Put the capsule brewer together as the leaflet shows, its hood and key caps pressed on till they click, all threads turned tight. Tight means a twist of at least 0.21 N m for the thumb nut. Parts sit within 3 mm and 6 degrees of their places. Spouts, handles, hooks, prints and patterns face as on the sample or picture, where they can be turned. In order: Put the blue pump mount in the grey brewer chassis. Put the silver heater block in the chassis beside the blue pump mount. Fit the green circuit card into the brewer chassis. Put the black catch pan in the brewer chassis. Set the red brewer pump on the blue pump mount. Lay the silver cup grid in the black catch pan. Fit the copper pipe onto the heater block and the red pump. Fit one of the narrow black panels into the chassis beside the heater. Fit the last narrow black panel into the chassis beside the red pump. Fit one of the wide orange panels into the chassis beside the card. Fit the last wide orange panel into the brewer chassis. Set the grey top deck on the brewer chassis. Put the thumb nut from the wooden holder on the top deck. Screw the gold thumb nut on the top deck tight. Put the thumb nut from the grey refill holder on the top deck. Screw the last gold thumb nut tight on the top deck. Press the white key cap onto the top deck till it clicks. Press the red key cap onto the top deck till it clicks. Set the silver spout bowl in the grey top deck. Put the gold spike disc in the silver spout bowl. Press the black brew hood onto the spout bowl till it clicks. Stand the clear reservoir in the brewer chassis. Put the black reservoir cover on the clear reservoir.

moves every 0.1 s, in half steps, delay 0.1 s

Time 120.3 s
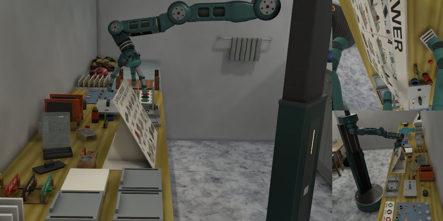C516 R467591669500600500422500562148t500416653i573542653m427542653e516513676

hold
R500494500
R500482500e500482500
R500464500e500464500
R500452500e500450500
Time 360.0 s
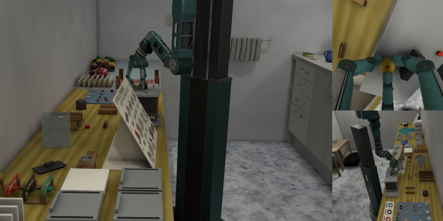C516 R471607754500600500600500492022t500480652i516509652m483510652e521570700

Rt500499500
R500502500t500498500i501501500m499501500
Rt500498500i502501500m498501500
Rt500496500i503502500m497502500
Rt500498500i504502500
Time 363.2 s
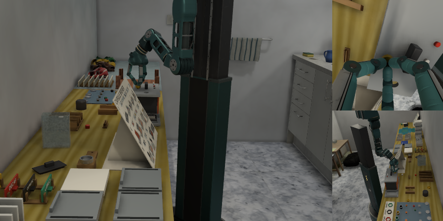C516 R471603754500600500596500473006t500488650i510506651m490506651e522570699

R500494500500478500500t500492504i507504503m494504503
R500494500499418498500
R500494500500396500500t500501499i501500500m499501500
R499500503501392502500t500503498i498499499m502499499
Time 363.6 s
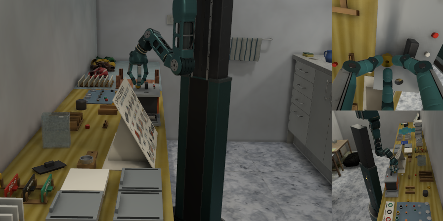C516 R471603754501600500597499475020t500481655i516509654m485509654e522570699

R501510502501394502500t500503498i497498499
R501514502500442500500
R498512501500524500500
R500510500499584498500
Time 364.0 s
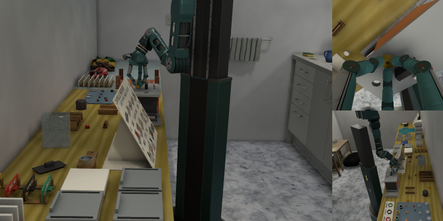C516 R471604754500600501592500540016t500484652i514508653m486508653e517569707

R500510500499606498500m502499499
R500508500500610500500t500501500
R500506500500610500500m502499499
R500500500502562499500i499499500
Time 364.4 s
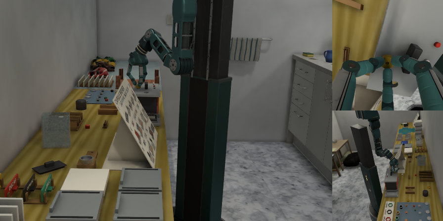C516 R471604754500600500596500474016t500484652i514508653m485508653e522570699

R500492500502478499500m503498500
R500490500500418500500t500500501i498499499m502499500
R501494502501398502500m500500501
R499502503501394502500i500500499m499500500
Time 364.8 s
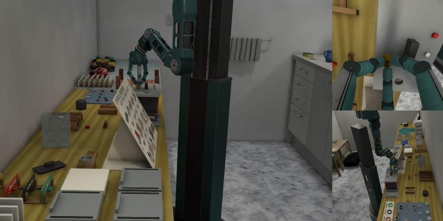C516 R471602754501600500597499476013t500485652i513508653m488507652e522570699

R499510503500394500500t500500499i501500500
R499512503500442500500
R500512500500524500500
R499512498500584500500i502501502
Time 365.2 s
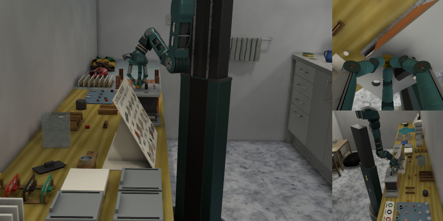C516 R471603754500600501592500540013t500485652i512507651m487508653e517569707

R499512498500606500500
R499510498500610500500
R499506498500610500500t500503499i498499500m505497498
R499500498500562500500t500506497i494497497m509495495
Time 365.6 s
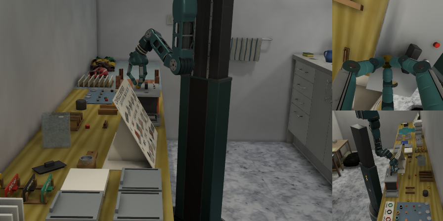C516 R471603754501600501596499474013t500485652i511507651m486508652e522570699

R499494498501478502500
R500490500501418502500t500499501i504502502m499500500
R501492504501398502500
R501500504500394500500
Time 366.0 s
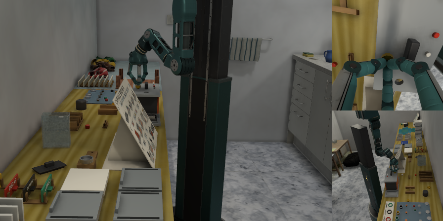C516 R471603754501600500597499476004t500488650i508504649m491505650e522570699

R499510503500394500500i502501501
R498514501
R498512501500524500500
R502512499500586500500
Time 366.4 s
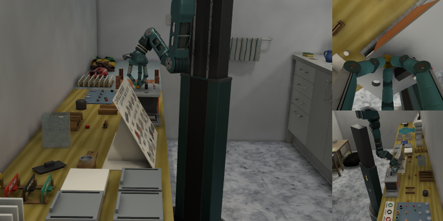C516 R471604754500600501591500541014t500486652i513508652m486508652e517569707

R502512499500606500500t500498501
R500510500499610498500m501500501
R500506500499610498500
R500504500500586500500
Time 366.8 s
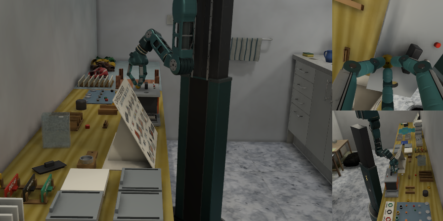C516 R471604754500600500596500474014t500486652i513508652m486508652e522570699

R500504500503544501500t500498501i500500501
Rt500498501
hold
Rt500498501
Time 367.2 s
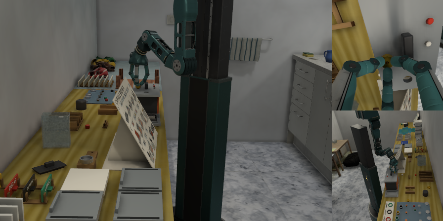C516 R471603754500600500580500440013t500485652i513508653m487508653e525569697

R501500502500478500500
R500494500500436500500
R498492501500406500500t500498501
R499494503500396500500t500499500
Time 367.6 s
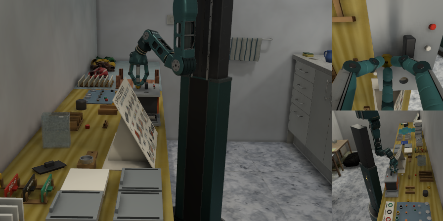C516 R471603754501600500591499458015t500484653i513508653m487508653e524570698

R499500503501394502500t500501499i500500499
R499504503501422502500
R501504502500466500500
hold
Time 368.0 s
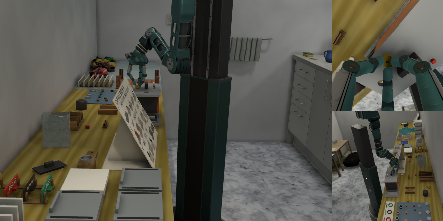C516 R471603754500600501596500527014t500484652i513508652m487508653e518570705

R500500500500500500500
hold
hold
R500504500500476500500
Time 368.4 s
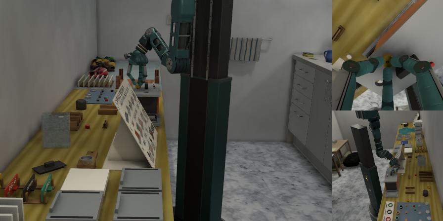C516 R471603754500600501595500530014t500484652i513508652m487507653e518570706

R500510500498462501500
R500512500498510501500m499501500
R501514502499570498500
R500514500499600498500
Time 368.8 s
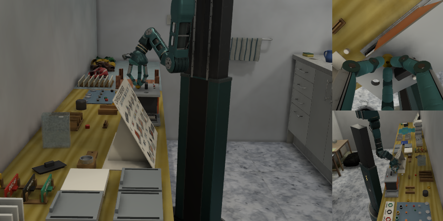C516 R471603754500600500593500537013t500484652i513507652m488507652e517569707

R499512498500606500500m499501501
R499510498502608499500i502501502m499501502
R499506498502594499500
R500498500501520502500
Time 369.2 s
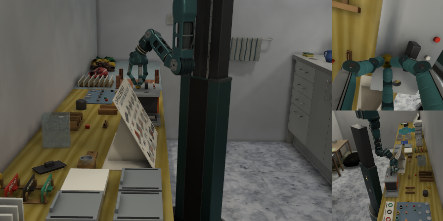C516 R471603754501600499593499464013t500484652i512507651m487507651e523570698

R500494500500442500500i503502502m498501502
R501494502500404500500
R498498501501394502500i501500500m500500499
R500506500501394502500i499499499
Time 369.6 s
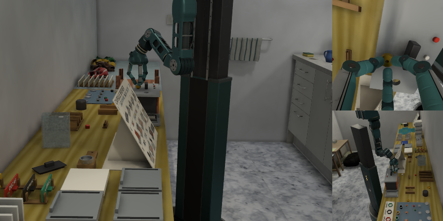C516 R471603754501600500599499485016t500484652i514508653m486508653e521570700

R501512502500408500500
R499512503500480500500
R498510501500560500500
R499512498499600498500
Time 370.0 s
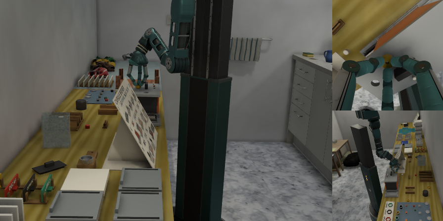C516 R471604754500600500593500537014t500485652i513508652m486508652e517569707

R499510498500608500500t500500501
R500508500500610500500i500500501
R500504500500596500500m501499501
R500498500500522500500i500500501
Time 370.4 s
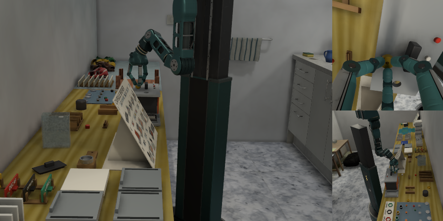C516 R471604754500600500593500464014t500485652i513508652m486508652e523570698

R502492499500442500500
R501492502500404500500
R499496503501396502500
R499506503501394502500
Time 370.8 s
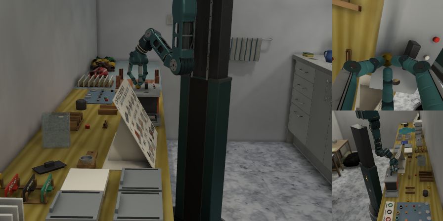C516 R471603754501600499599499485014t500485653i513508653m487507653e521570700

R498512501500408500500
R498512501500480500500m499500500
R500512500500560500500
R499512498500600500500
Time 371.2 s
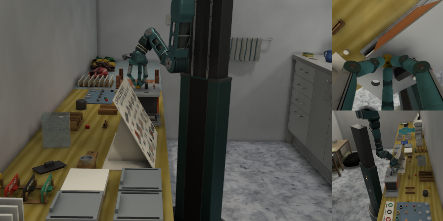C516 R471603754500600500593500537014t500485653i513508653m487508653e517569707

R499512498499608498500t500499500
R500510500499610498500i501500500
R500504500500594500500
R500498500501522502500
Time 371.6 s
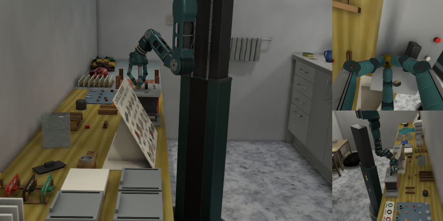C516 R471604754501600499593499464014t500485652i513508652m487508653e523570699

R500492500501444502500
R500492500502404499500
R501496502503394501500
R499506503501394502500
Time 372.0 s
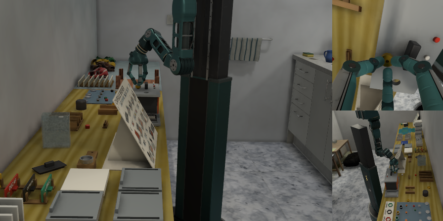C516 R471603754501600500599499485015t500484652i514508652m486508653e521570700

R499512503500410500500
R498512501500482500500
R500512500498560501500
R500512500500598500500
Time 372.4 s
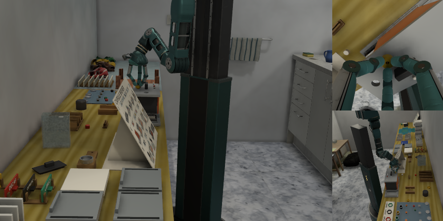C516 R471604754500600500593500537015t500485652i513508652m486508653e518569707

R500512500499608498500
R500508500499610498500m501499500
R500504500500594500500i500500501
R500498500503522501500t500501500
